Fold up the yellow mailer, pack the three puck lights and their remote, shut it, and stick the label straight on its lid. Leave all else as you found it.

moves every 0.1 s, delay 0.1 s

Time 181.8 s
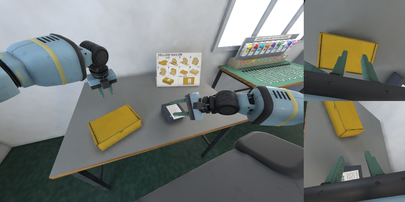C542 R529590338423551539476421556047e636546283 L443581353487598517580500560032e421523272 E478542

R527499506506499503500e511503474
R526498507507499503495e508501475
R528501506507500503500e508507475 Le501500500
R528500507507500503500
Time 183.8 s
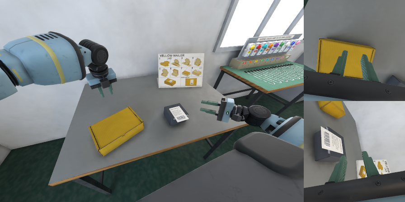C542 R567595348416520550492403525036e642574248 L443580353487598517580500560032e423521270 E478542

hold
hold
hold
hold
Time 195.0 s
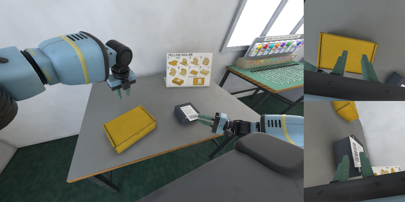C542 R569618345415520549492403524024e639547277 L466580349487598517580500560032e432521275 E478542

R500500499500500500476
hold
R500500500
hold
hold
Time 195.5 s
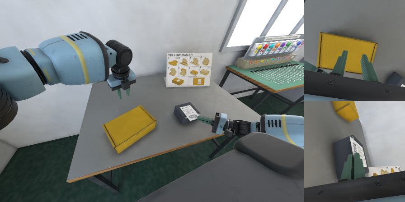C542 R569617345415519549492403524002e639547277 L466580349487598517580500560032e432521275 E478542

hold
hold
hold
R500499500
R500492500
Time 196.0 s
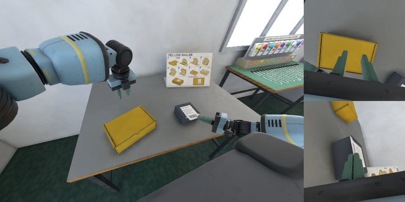C542 R569617345415518549492403522001e639547277 L466580349487598517580500560032e432521275 E478542

R501481499
R501469497
R503461493
R503459491
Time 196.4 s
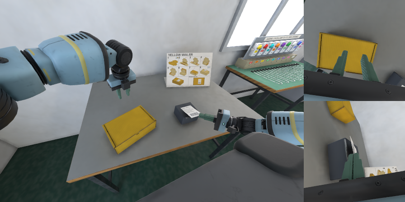C542 R569609344415519549492403524000e640540273 L466580349487598517580500560032e432521275 E478542

R501473495
R500491498
hold
hold
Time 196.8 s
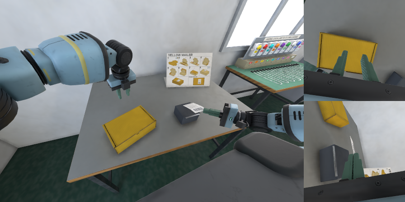C542 R570598342415520549492403524000e641531269 L466580349487598517580500560032e432521275 E478542

R487493500500498500500
R472487499500497500500
R458488498500495500500
R450493498500494500500
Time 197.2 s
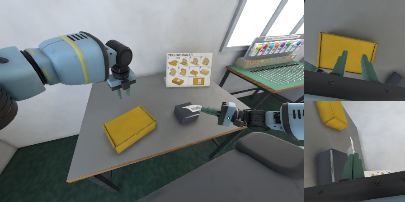C542 R564595342414520547491403524000e641532269 L466580349487598517580500560032e432521275 E478542

R445496499500494500500
R442498499500494500500
R440498498500494500500
R439499498500494500500
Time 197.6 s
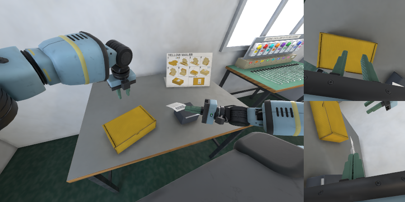C542 R541593341410520540489403523000e639542276 L466580349487598517580500560032e432521275 E478542

R440499498500493499500
R440498498500493499500
R441497498501494500500
R443498496500494500500
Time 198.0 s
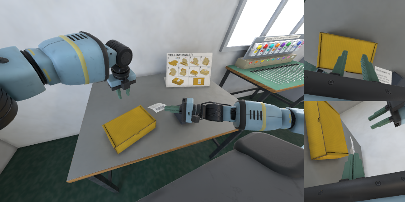C542 R515593340407520531486403522000e631559290 L466580349487598517580500560032e432521275 E478542

R448499494500494500500
R453498493500495500500
R460500492500496499500
R467499492500496499500
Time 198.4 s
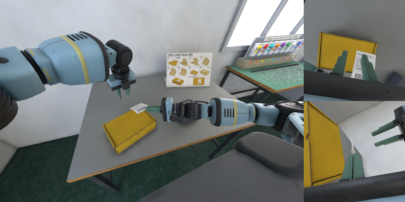C542 R492592338405520523485403520000e616565304 L466580349487598517580500560032e432521275 E478542

R480500494
hold
hold
hold
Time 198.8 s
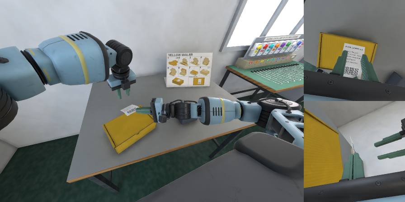C542 R482592336404520519483403520000e609567309 L466580349487598517580500560032e432521275 E478542

hold
hold
R502514501 L499516502500499500500
R504528501 L499532504500498500500e503514504
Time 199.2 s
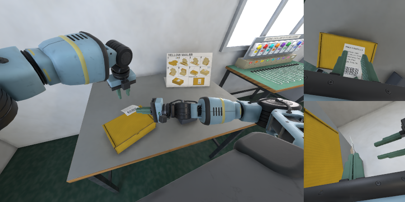C542 R483592336404520519483403520000e609567309 L466580349487598517580500560032e432521275 E478542

R503533501 L500540503
R501528500 L500536502
R501524497 L500536500
R502521497 L500535500
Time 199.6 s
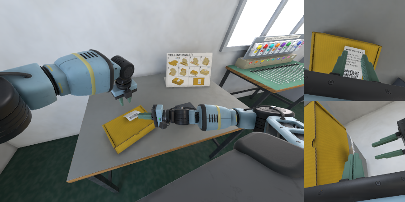C542 R484604336404521519483403520000e608575306 L465595350487598516579501561032e433528276 E478542

R503519496 L500533500
R503518496 L500530500e502514502
R502511498 L500527500e503512501
R501504499 L500524499e502513501
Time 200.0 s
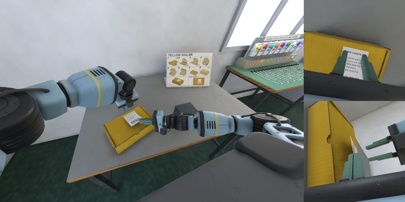C542 R485612334404521519483403519000e608581302 L466609350487598516579500561032e433536278 E478542

L502519497e501508500
R500501500 L504515495e500506500
L504507496
L502503498
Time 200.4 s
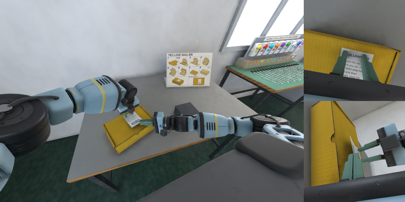C542 R485614334404521519483403519000e608582302 L466618349487598516579500561032e434540278 E478542

hold
hold
hold
R500500500500500501512
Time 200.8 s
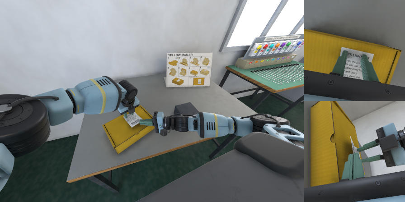C542 R485614334404521519483403519000e608582302 L466618349487598517579500561032e434540278 E478542

hold
hold
hold
hold
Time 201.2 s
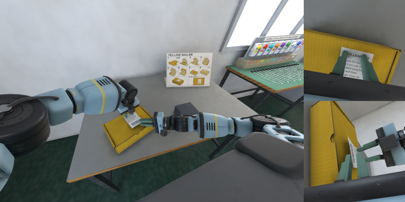C542 R485614334404520519484403519012e608582302 L466618349487598517579500561032e434540278 E478542

R503500497
R506500494
R509498492
R512496492500500500504
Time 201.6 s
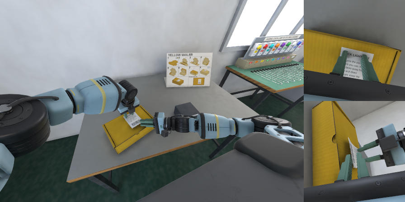C542 R486614333404520519484403519012e610582301 L466618349487598517579500561032e434540278 E478542

R518495493
R524493495500500500511 L502502498
R531489501 L504494496
R538485507500500500516 L507487492
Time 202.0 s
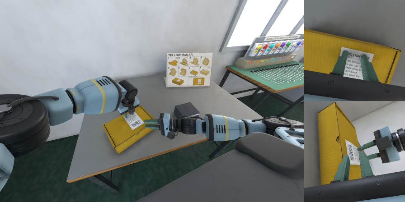C542 R494611330404520519484403519024e617579297 L467618349487598517579500561032e434540278 E478542

R543481515e525458493 L512488485
R544480522500500500522 L517499478
R541478528 L513510482
R535480527 L507516490
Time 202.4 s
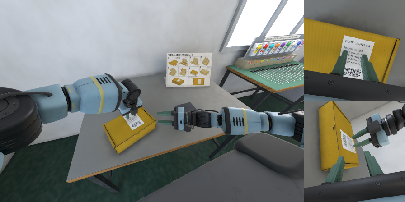C542 R514602337404520520484403519059e629559292 L473615342487598516579500561032e432536278 E478542

R521487517 L502512497
R507496506 L501503499
L502494497e500493499
L505486494e500485498
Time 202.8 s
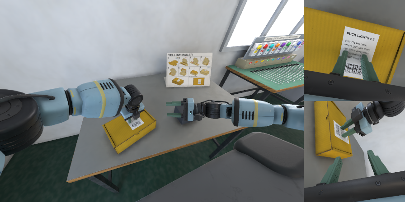C542 R521598343404520520484403520060e630556291 L473618340487598517579500561032e432537278 E478542

L511487487
R500500499 L516498480
L513510483
L507517491
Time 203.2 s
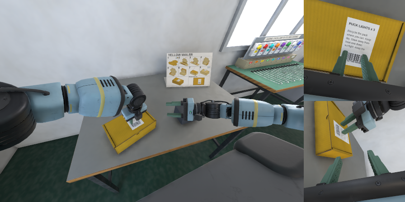C542 R521598343404520520484403520060e630556291 L478615335487598516579500561032e432532277 E478542

L503514497
L501503499
L501491500
L500477499500500500513
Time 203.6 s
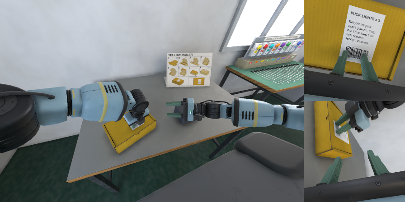C542 R521598343404520520484403520060e630556291 L480619332487598517579500561032e433534278 E478542

L495462495e490472493
L488457488500500500526e483468490
L481458481e473467485
L474465475500500500511e467470481
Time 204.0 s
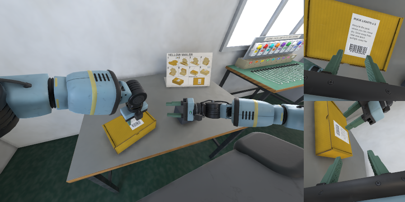C542 R521598343404520520484403519060e630556291 L476603329487598517579500561060e425521273 E478542

L469472471e463474478
L468480469e463478476
L471488473
L477494479499500500500
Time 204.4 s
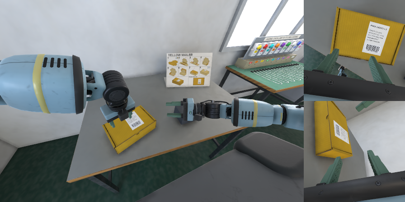C542 R521598343404520520484403520060e630556291 L465592318487598518579500561070e413513266 E478542

L487497488
hold
hold
hold
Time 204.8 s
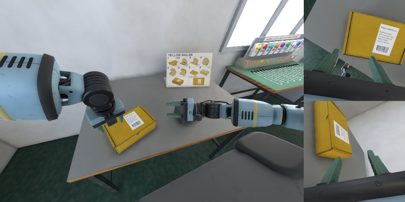C542 R521598343404520520484403520060e630556291 L459591312487598517579500561070e407510261 E478542

hold
hold
hold
hold
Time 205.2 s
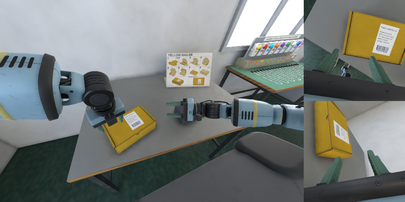C542 R521598343404520520484403520060e630556291 L459591312487598517579500561070e407510261 E478542

hold
hold
hold
hold
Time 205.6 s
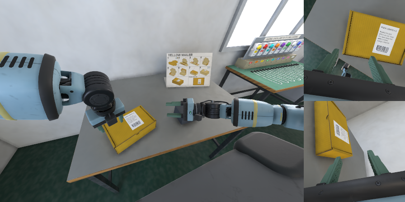C542 R521598343404520520484403520060e630556291 L459591312487598517579500561070e407511261 E478542

done
